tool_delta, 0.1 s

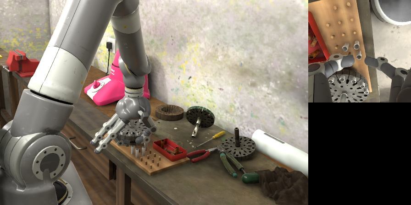R -47 559 1079, 0 100 0, -93 0 -37, 20, tips 0 -23 158, 30 125 157, 0 21 160, -30 124 158. Camera 611, 2 35 94, 100 -5 0

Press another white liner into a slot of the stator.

R500500500500500500498t500502500i500499501m500498500r500500500
